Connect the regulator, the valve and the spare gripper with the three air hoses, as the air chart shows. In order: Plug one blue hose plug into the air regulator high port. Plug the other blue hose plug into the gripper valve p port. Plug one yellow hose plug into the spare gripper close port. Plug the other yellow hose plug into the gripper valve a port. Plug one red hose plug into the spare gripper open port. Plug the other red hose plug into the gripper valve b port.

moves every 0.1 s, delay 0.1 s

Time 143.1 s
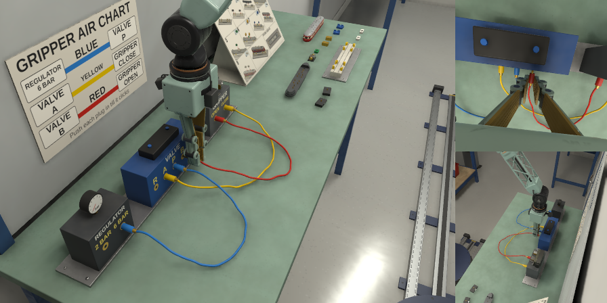C540 R484669450500600500543500590013e559496427

R490500505
R489500505
R490500504
R489500505
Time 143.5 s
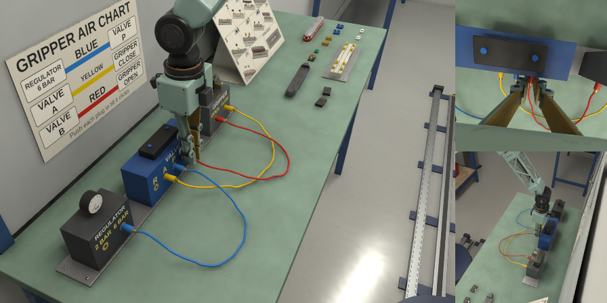C540 R481669451501600499543500590013e558498428

hold
hold
R497500501
R499500500
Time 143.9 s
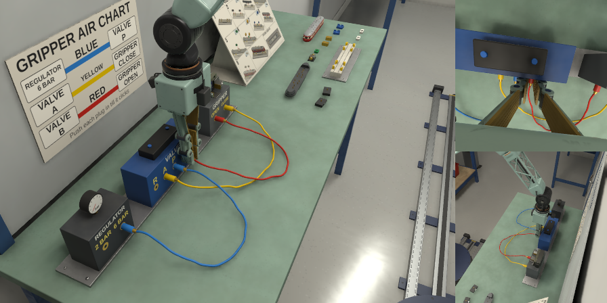C540 R481669452500600500543500590013e558498428

R501499500
R501499499
R502499499
hold
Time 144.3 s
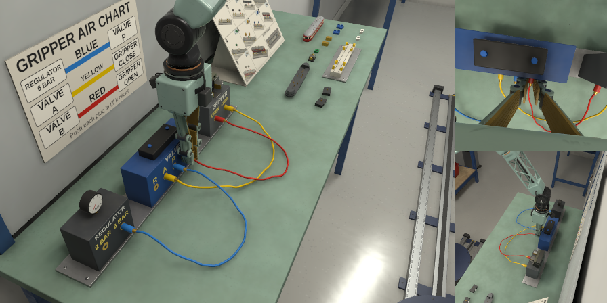C540 R481669452500600500543500590013e558498428

hold
R502499499500501499517
hold
hold
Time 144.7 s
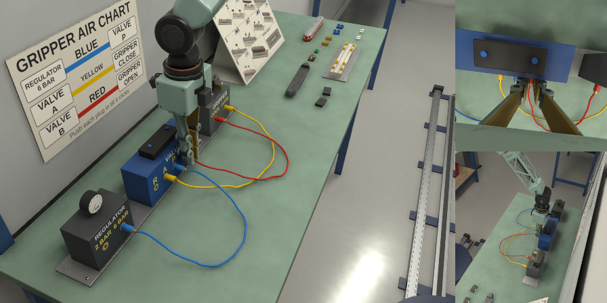C540 R481669452501600500544500590015e558498427

hold
R500500500
hold
hold
hold
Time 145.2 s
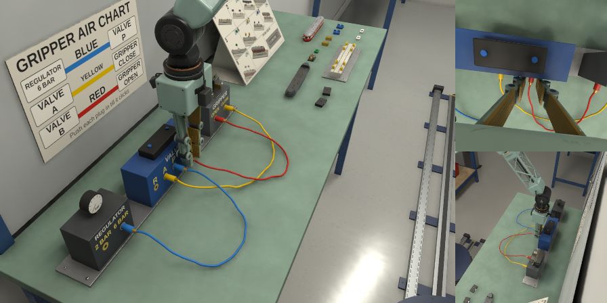C540 R481669452500600500544500590030e558498427

R501495499
R503489499
R506480497
R509475496
R510473495
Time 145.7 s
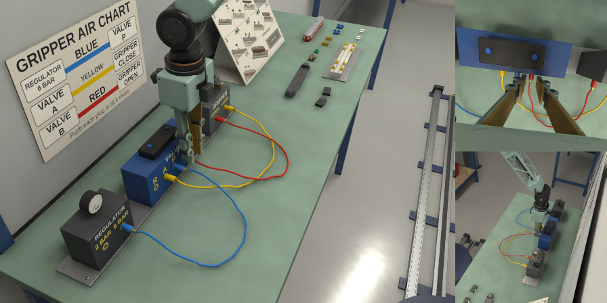C540 R483663451500600500544500590030e562492426

R512475495
R513477494
R515477493
R517475492
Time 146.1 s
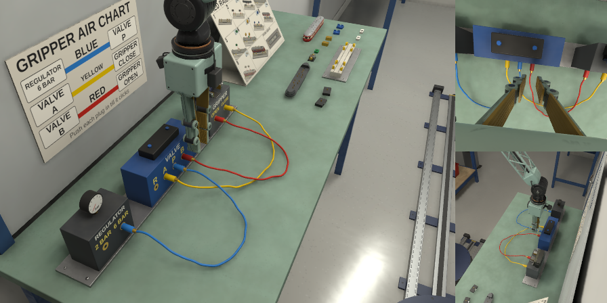C540 R488652448499600500544500590030e569483423

R518475492
R517476492
R515478493
R512483495
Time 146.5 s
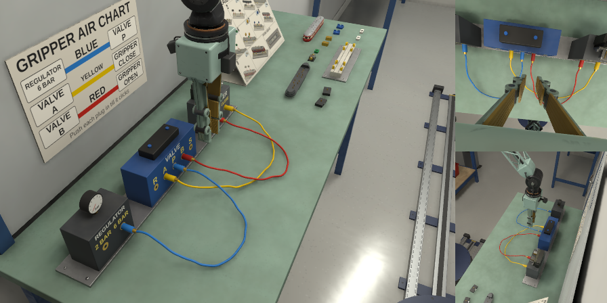C540 R495642445499600501544500590030e578474420

R509487496
R506492497
R503495498
hold
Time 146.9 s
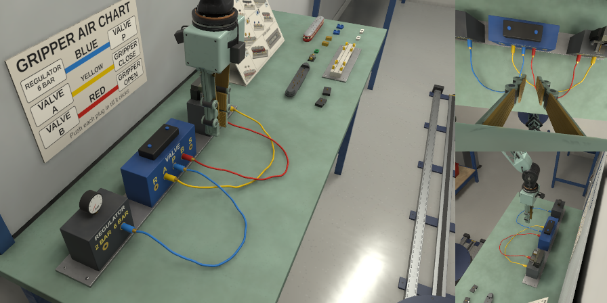C540 R499637443500600500544500590030e581471418

R500499500
hold
hold
hold
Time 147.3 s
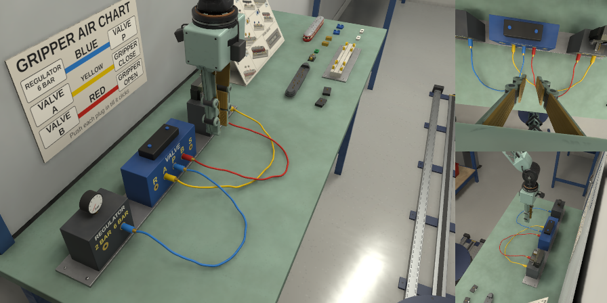C540 R499636443500600500544500590030e581470418

hold
hold
hold
hold
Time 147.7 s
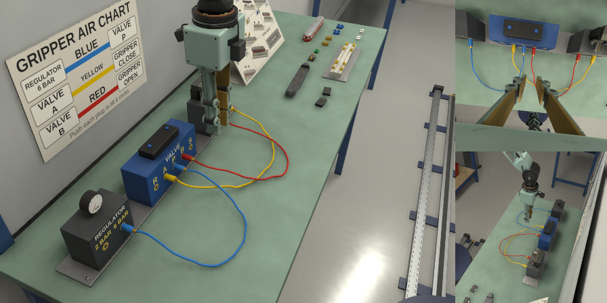C540 R499636443500600500544500590030e581471418

hold
hold
hold
hold
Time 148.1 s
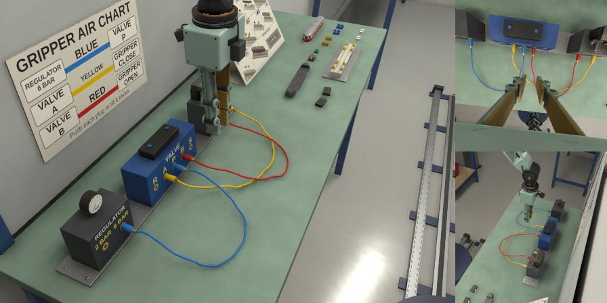C540 R499636443501600500544500590030e581471418

done
